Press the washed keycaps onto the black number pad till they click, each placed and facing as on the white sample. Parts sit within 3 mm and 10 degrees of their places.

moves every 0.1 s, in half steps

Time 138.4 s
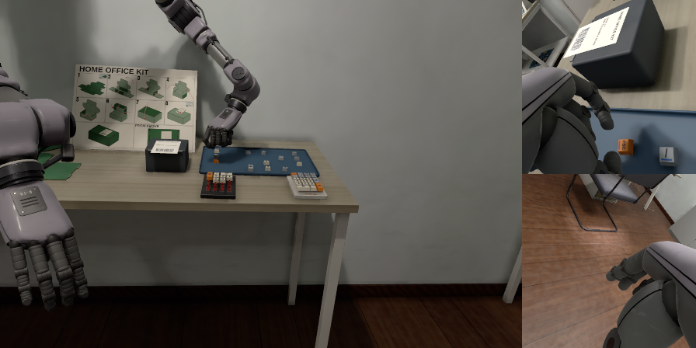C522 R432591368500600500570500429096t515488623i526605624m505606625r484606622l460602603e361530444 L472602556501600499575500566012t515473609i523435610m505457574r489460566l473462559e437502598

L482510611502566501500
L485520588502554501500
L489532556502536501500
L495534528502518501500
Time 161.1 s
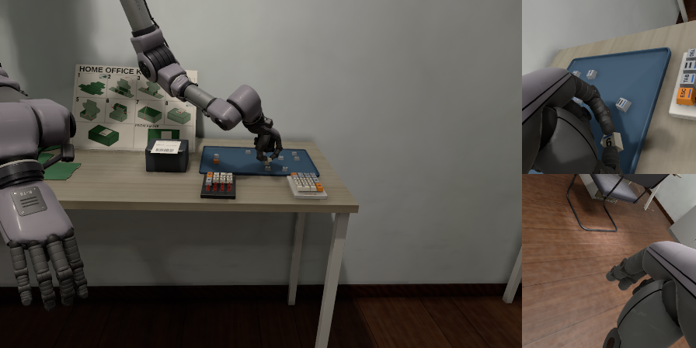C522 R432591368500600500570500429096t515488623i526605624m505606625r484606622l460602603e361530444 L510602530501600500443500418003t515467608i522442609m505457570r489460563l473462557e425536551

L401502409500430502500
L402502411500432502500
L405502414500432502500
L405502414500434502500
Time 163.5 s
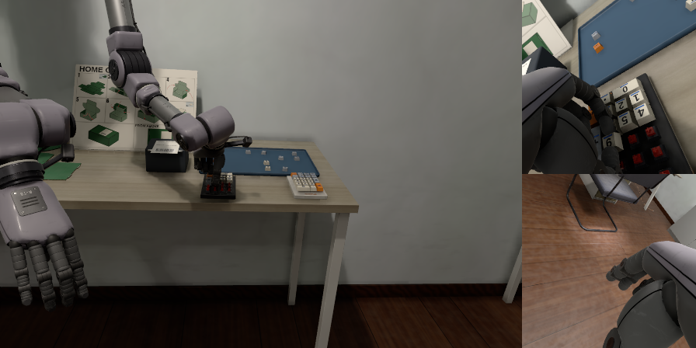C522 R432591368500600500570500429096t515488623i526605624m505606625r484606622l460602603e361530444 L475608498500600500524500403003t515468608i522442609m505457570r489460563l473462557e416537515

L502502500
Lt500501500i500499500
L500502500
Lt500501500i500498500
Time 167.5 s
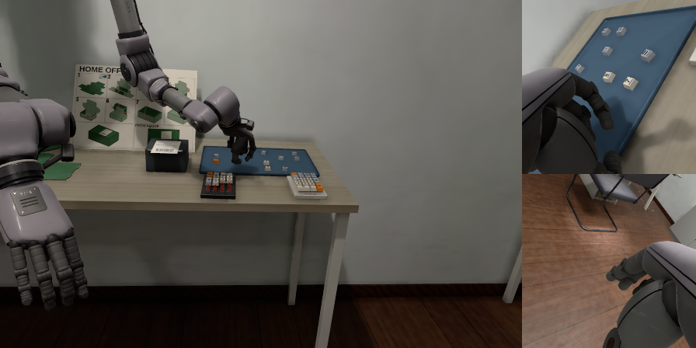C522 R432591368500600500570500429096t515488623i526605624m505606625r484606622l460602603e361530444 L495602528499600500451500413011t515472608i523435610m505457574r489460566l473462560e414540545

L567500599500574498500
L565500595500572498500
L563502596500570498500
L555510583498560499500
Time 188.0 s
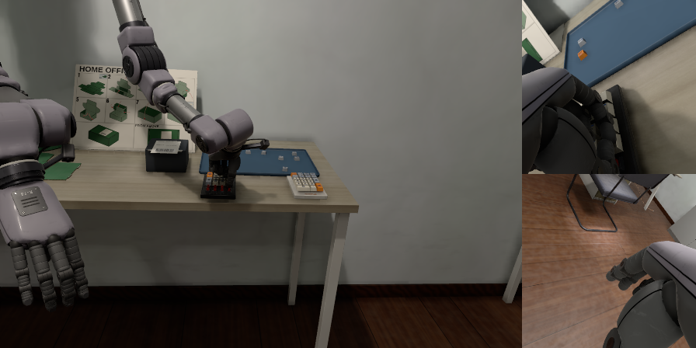C522 R432591368500600500570500429096t515488623i526605624m505606625r484606622l460602603e361530444 L486609498499600500526500403000t514460606i521451607m505457573r489460564l473462558e426533512

Lm500500497r500500497
Lt503492498m500500497r500500497l500500498
L495512503l500500498
L495488503t503497499i500502499m500500499r500500501l500500499
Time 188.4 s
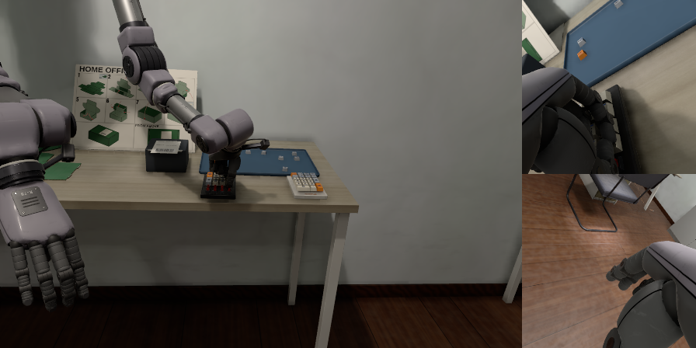C522 R432591368500600500570500429096t515488623i526605624m505606625r484606622l460602603e361530444 L486609498499600500526500403000t514459606i521451607m505457569r489460560l473462555e426534512

L498464511500506502500t502506502i501491502m500500503r500500504l500500502
L526458547500532500500t501512502i501485502m500500505r500500505l500500504
L552470588500558500500t500512503i501486502r500500504l500500504
L565488616502574500500t500507501
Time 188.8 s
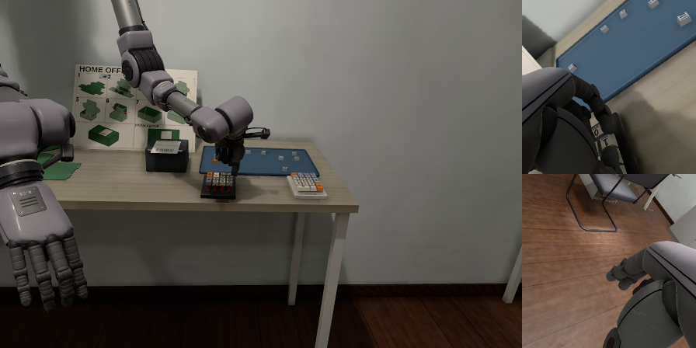C522 R432591368500600500570500429096t515488623i526605624m505606625r484606622l460602603e361530444 L490602507499600500505500400007t515469608i522438609m505457573r489460565l473462559e423537522

L568496619500578498500t500503500
L571500621500580498500
L573498620500580498500
L572498618500580498500
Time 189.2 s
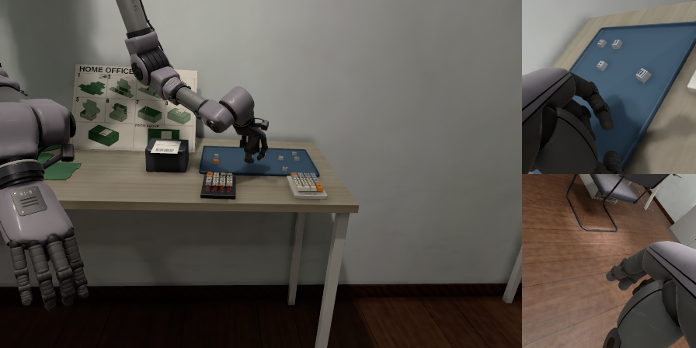C522 R432591368500600500570500429096t515488623i526605624m505606625r484606622l460602603e361530444 L502602529499600501458500409011t515472608i522435610m505457574r489460566l473462559e422538549

L573498620500580498500
L568500617498578499500
L567502615498578499500
L563510606498570499500
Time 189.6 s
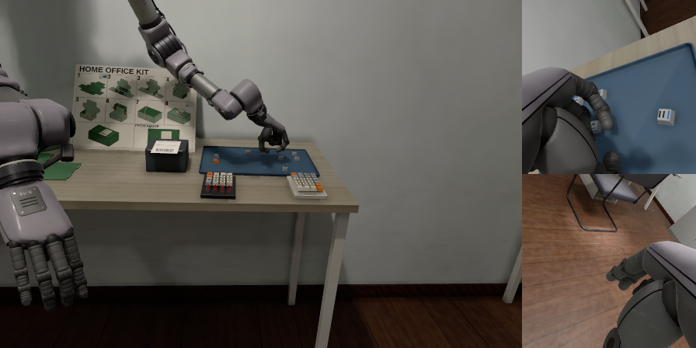C522 R432591368500600500570500429096t515488623i526605624m505606625r484606622l460602603e361530444 L518602556499600501412500452011t515472608i522435610m505457574r489460566l473462559e427526578

L551518584498556499500
L532530554498536499500
L515534529498518499500
L504524509500506498500
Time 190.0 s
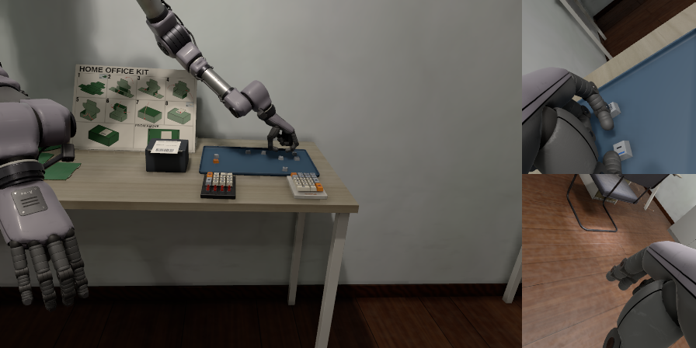C522 R432591368500600500570500429096t515488623i526605624m505606625r484606622l460602603e361530444 L526607569499600500402499479011t515472608i522435610m505457574r489460566l473462559e431521582

hold
hold
hold
hold
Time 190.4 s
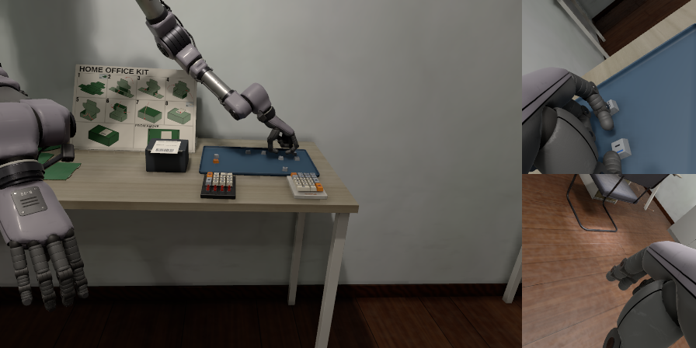C522 R432591368500600500570500429096t515488623i526605624m505606625r484606622l460602603e361530444 L526608569500600500402500480011t515472608i522435610m505457574r489460566l473462559e431522581

L500510500500502500500
L500518500500504500500
L500520500
L500516500t500497500i500502500
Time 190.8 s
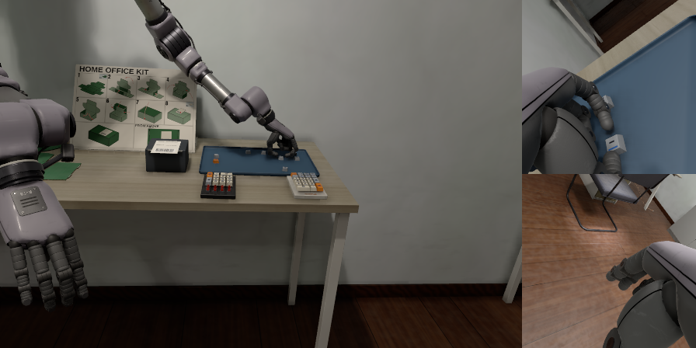C522 R432591368500600500570500429096t515488623i526605624m505606625r484606622l460602603e361530444 L526611569500600500402500482011t515472608i522435610m505457574r489460566l473462559e432523579

L500512500t500494500i499505500
L500506500
Li499505500
Li499505500
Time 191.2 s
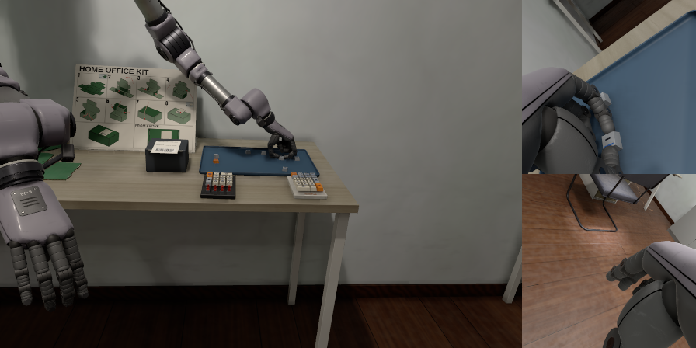C522 R432591368500600500570500429096t515488623i526605624m505606625r484606622l460602603e361530444 L526613569500600500402500482003t515467609i522441610m505457574r489460566l473462559e432524578

Lt500502499i500501499
Lm500500499r500500498l500500499
L500502500t501498499i500502499m500500498r500500497l500500498
Lm500500497
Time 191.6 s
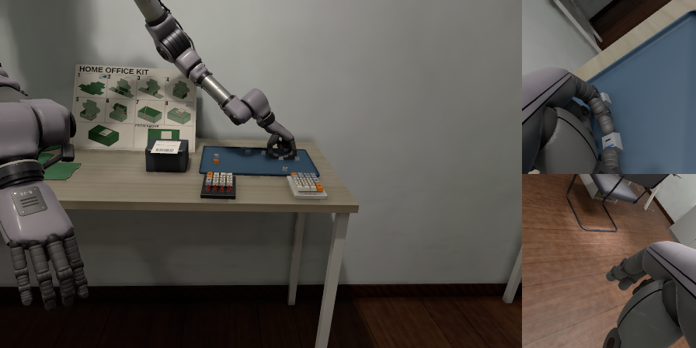C522 R432591368500600500570500429096t515488623i526605624m505606625r484606622l460602603e361530444 L526613569500600500402500481004t515468608i522442609m505457572r489460564l473462558e432524577

Ll500500498
Lt500498500i500502499r500500499
L500496500
L497476497500502500500
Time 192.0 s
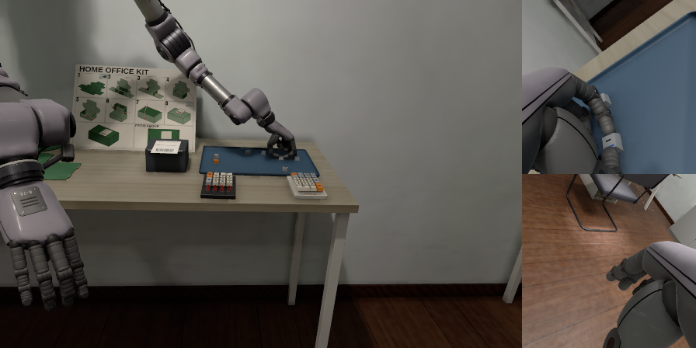C522 R432591368500600500570500429096t515488623i526605624m505606625r484606622l460602603e361530444 L526612569500600500402500482004t515468608i522442610m505457571r489460563l473462557e432524578

L491454488500508500500m500500499
L470446460500524500500
L447454426500544500500
L429474402499556502500
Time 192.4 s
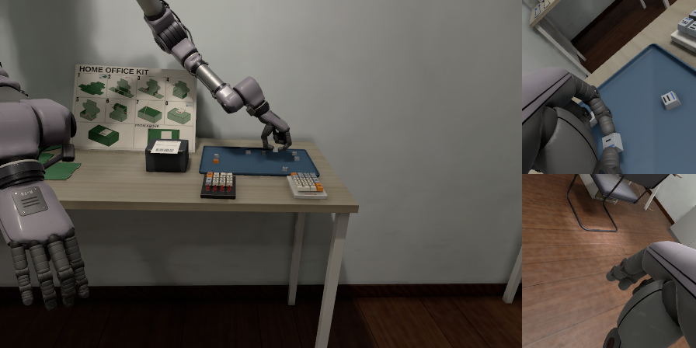C522 R432591368500600500570500429096t515488623i526605624m505606625r484606622l460602603e361530444 L519602559501600501400501503004t515468608i522442610m505457570r489460563l473462557e428518588

L422490391499562502500
L419498388499564502500
L419502388498564500500
L421502390498564500500
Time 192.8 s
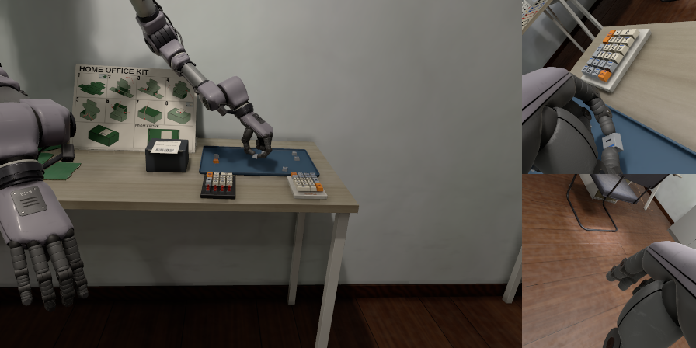C522 R432591368500600500570500429096t515488623i526605624m505606625r484606622l460602603e361530444 L502602536500600501411500546004t515468608i522442610m505457570r489460563l473462557e420521589

L423500389498564500500
L423498389498564500500
L424500391499562502500
L421500390499564502500
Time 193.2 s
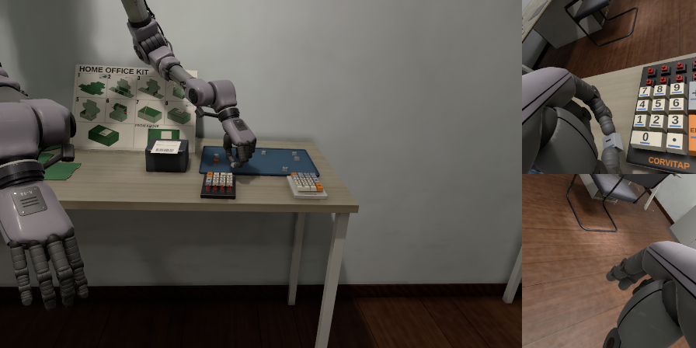C522 R432591368500600500570500429096t515488623i526605624m505606625r484606622l460602603e361530444 L487602514500600501439500579004t515468608i522442610m505457570r489460563l473462557e413527582

L423500389499562502500
L433502403499554502500
L446506421499546502500
L462514445498532500500
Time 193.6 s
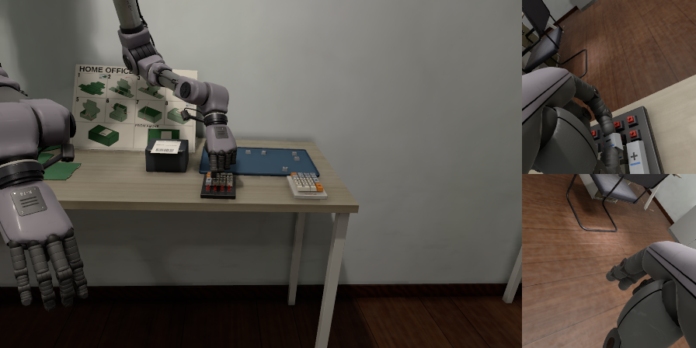C522 R432591368500600500570500429096t515488623i526605624m505606625r484606622l460602603e361530444 L474602495500600500471500596004t515468608i522442610m505457570r489460563l473462557e408535569

L477522466500518500500
L490518486500508500500
hold
hold
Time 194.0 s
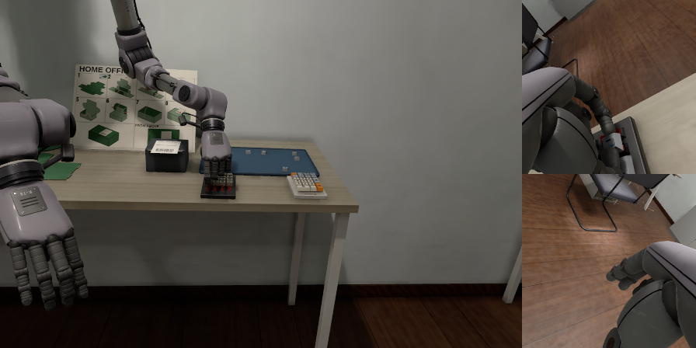C522 R432591368500600500570500429096t515488623i526605624m505606625r484606622l460602603e361530444 L472605493501600500477500597004t515468608i522442610m505457570r489460563l473462557e407537564

L500500500
hold
L500506500500498502500
L500512500500496502500
L500512500
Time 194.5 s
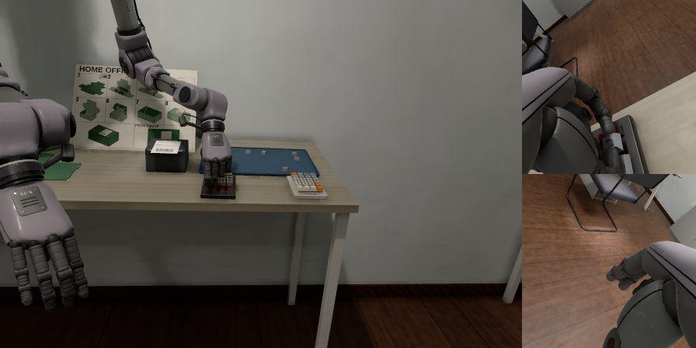C522 R432591368500600500570500429096t515488623i526605624m505606625r484606622l460602603e361530444 L472606493499600500475500597004t515468608i522442610m505457570r489460563l473462557e407537564

L500508500
hold
L500502500
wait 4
L500502500
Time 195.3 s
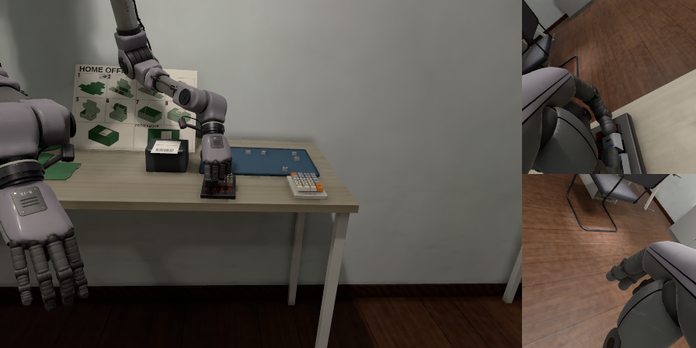C522 R432591368500600500570500429096t515488623i526605624m505606625r484606622l460602603e361530444 L472608493500600500475500597004t515468608i522442610m505457570r489460563l473462557e406537563

Lt500499500i500501500
L500502500t500501500i500499500
L500502500
Lt500502500i500499500
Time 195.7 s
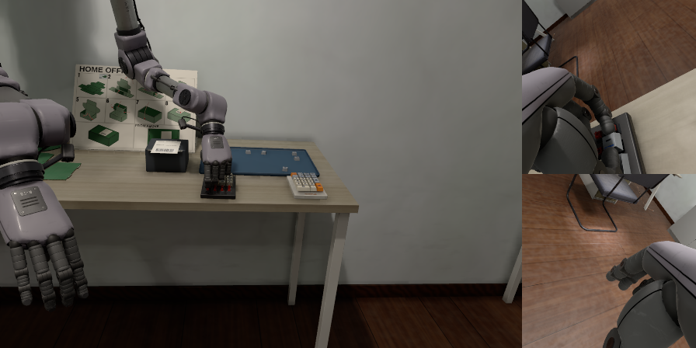C522 R432591368500600500570500429096t515488623i526605624m505606625r484606622l460602603e361530444 L472608493500600500475500597005t515468608i522441610m505457570r489460563l473462557e407537563

Lt500502500i500499500
L500500500t500503500i500497500
L500492500t500503500
L500486500
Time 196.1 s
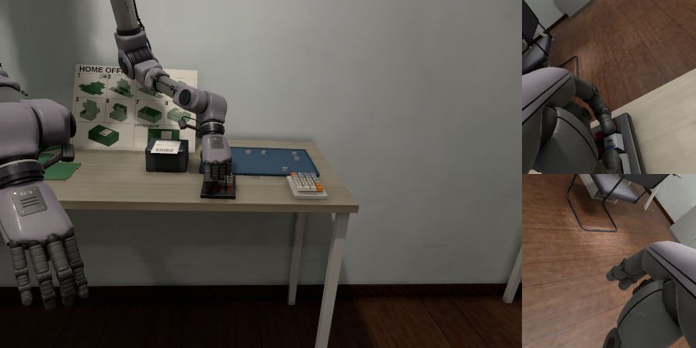C522 R432591368500600500570500429096t515488623i526605624m505606625r484606622l460602603e361530444 L472607493500600500475500597008t515471608i522439610m505457570r489460563l473462557e407537563

Lt500502501
L500496500t500499500i500499500m500500502r500500501l500500501
Lt500498500m500500503r500500502l500500502
Lm500500503r500500503l500500502
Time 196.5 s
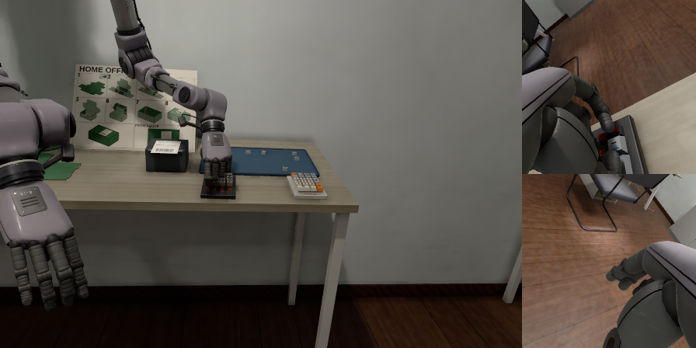C522 R432591368500600500570500429096t515488623i526605624m505606625r484606622l460602603e361530444 L472606493500600500475500597009t515471608i522437610m505457572r489460564l473462558e407537564

Lt500498500i500502500m500500503l500500502
Lt500495500i499505500
L502498500
Li499505500
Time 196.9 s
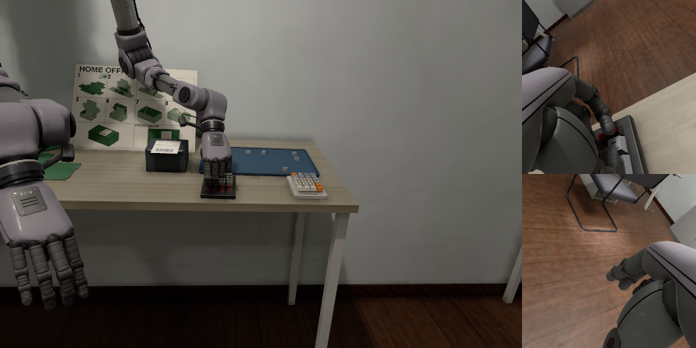C522 R432591368500600500570500429096t515488623i526605624m505606625r484606622l460602603e361530444 L472606493500600500475500597003t515467608i522441610m505457575r489460566l473462559e407537564

Lt500497500i499505500
L500504498i499505500
L498506499t500497500i499505500
L500510500t500496500i499504500
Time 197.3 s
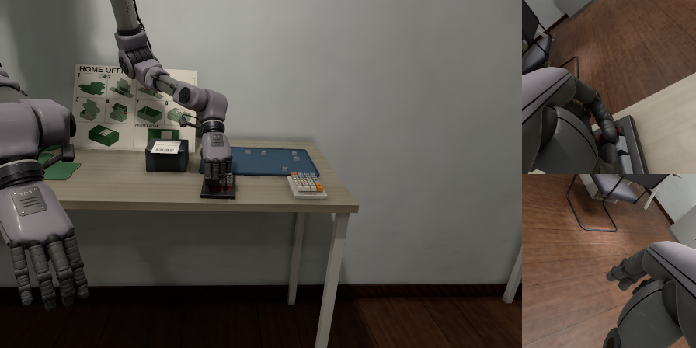C522 R432591368500600500570500429096t515488623i526605624m505606625r484606622l460602603e361530444 L472606492500600500475500597000t515464609i521448610m505457575r489460566l473462559e407537563

L500514502t500496500
L500516500t500496500
L498516500t500496500
L498520500
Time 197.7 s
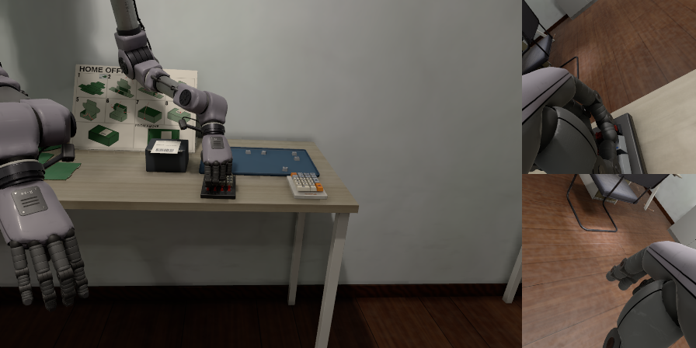C522 R432591368500600500570500429096t515488623i526605624m505606625r484606622l460602603e361530444 L473608492500600500475500597000t515460608i521450609m505457575r489460566l473462559e407537563

L499522502
Lt501498499i500503498m500500499l500500499
Lt501494498i499506497m500500497r500500497l500500497
Lt502491496i500509495
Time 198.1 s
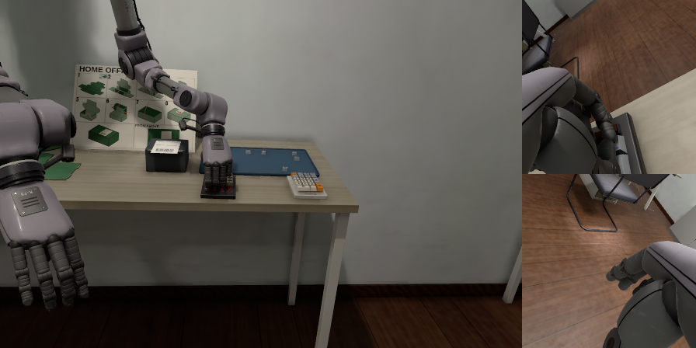C522 R432591368500600500570500429096t515488623i526605624m505606625r484606622l460602603e361530444 L473609492500600500475500597000t515461606i521451607m505457573r489460565l473462558e407538562

Lm500500497r500500497l500500498
L497514505t502492498m500500497r500500498l500500498
L497492505t501496499i500501499m500500499r500500499l500500499
L498468509500494500500t501505502i501491502m500500502r500500502l500500502
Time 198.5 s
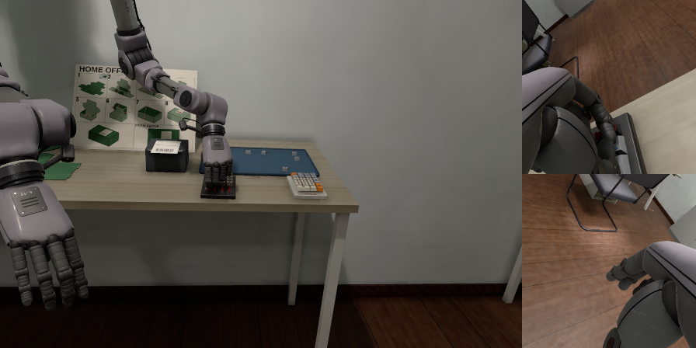C522 R432591368500600500570500429096t515488623i526605624m505606625r484606622l460602603e361530444 L473608492499600500475500597000t515460606i521451608m505457570r489460562l473462555e407538563

L512460532500472498500t500512503i501484502m500500504r500500504l500500504
L524468558500446500500t500512503i501486502r500500504
L531484575500432500500t500507501
L534494578500424500500
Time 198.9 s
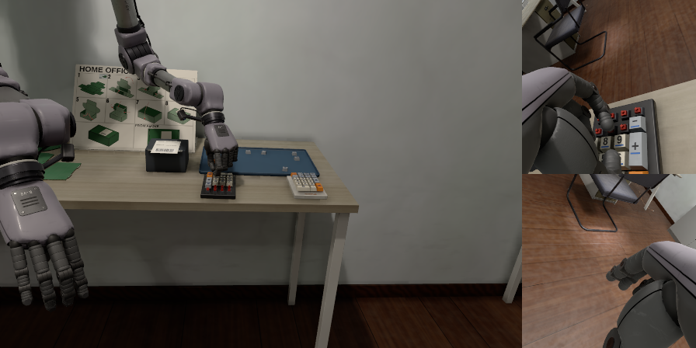C522 R432591368500600500570500429096t515488623i526605624m505606625r484606622l460602603e361530444 L477602502499600500446500584010t515471609i522436610m505457574r489460566l473462559e404534572

L536500580500424498500t500501499
L536500580500422498500
L534500580501424498500
L534500580502424500500
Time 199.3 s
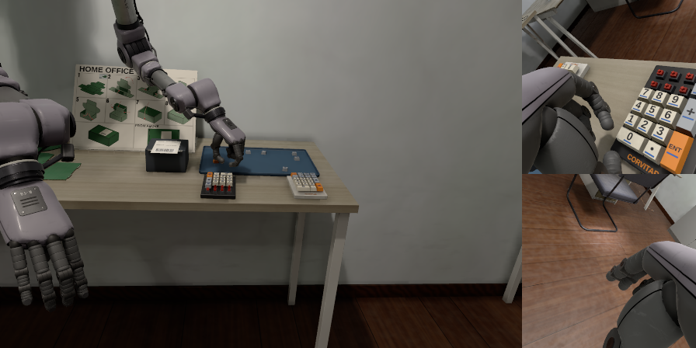C522 R432591368500600500570500429096t515488623i526605624m505606625r484606622l460602603e361530444 L483602519499600499410500544011t515472608i523435610m505457574r489460566l473462559e401531579

L536502580502424500500
L536502580501424498500
L536500578501424498500
L536500580502422500500
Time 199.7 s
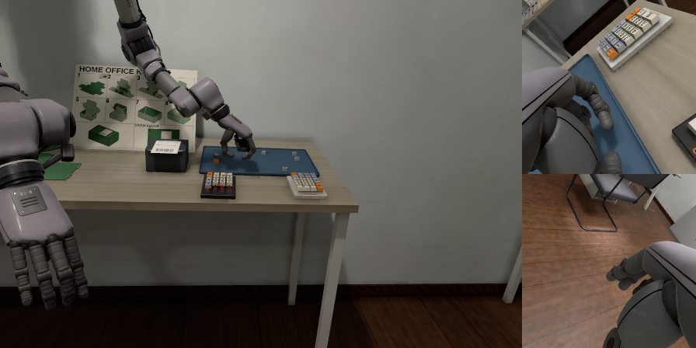C522 R432591368500600500570500429096t515488623i526605624m505606625r484606622l460602603e361530444 L490602535500600499400500492011t515472608i523435610m505457574r489460566l473462559e404529582

L536500582502424500500
L536500582502424500500
L536500582502422500500
L536500580502422500500
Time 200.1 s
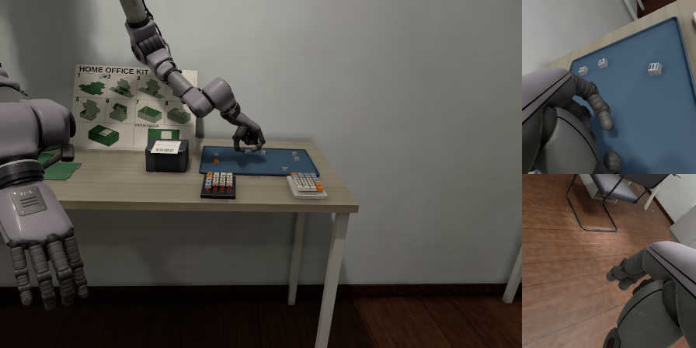C522 R432591368500600500570500429096t515488623i526605624m505606625r484606622l460602603e361530444 L498602552500600499419499441011t515472608i523435610m505457574r489460566l473462559e412528582

L536500578502424501500
L534500580502424501500
L536500582502424501500
L534504578502428501500
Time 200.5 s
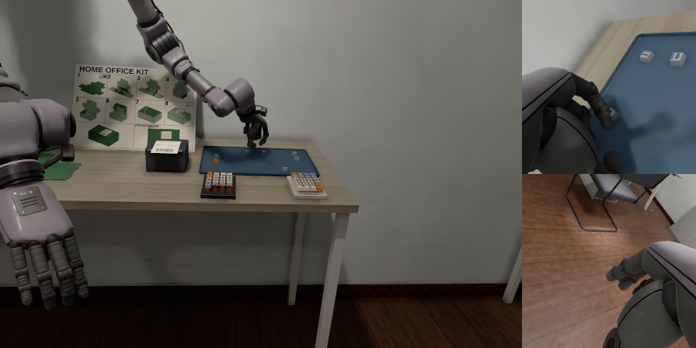C522 R432591368500600500570500429096t515488623i526605624m505606625r484606622l460602603e361530444 L505602568500600499460499408011t515472608i523435610m505457574r489460566l473462559e424526580

L529510569502434500500
L524518556502444500500
L515528537502462501500
L509532518500480502500
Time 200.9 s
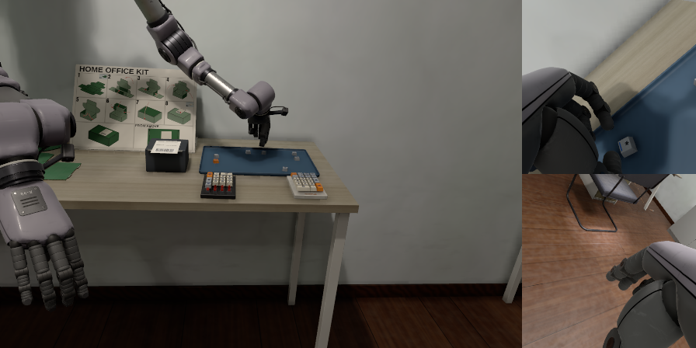C522 R432591368500600500570500429096t515488623i526605624m505606625r484606622l460602603e361530444 L510605580500600500498500400011t515472608i523435610m505457574r489460566l473462559e435525573

L502524508
hold
hold
hold
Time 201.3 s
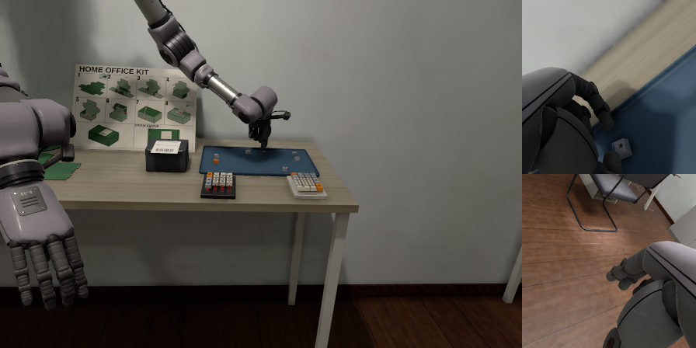C522 R432591368500600500570500429096t515488623i526605624m505606625r484606622l460602603e361530444 L510608581500600500501500400011t515472608i523435610m505457574r489460566l473462559e436526569

L500510500500498500500
L500518500
L500520500500498500500
L500516498t500498500i500502500
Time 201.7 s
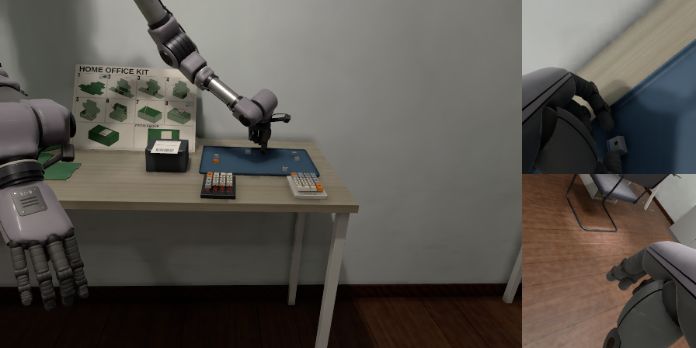C522 R432591368500600500570500429096t515488623i526605624m505606625r484606622l460602603e361530444 L510611581500600500502500400011t515472608i523435610m505457574r489460566l473462559e437527567

L500510500t500494500i500505500
L500506500t500495500i500505500
Li500505500
Lt500498500i500505500
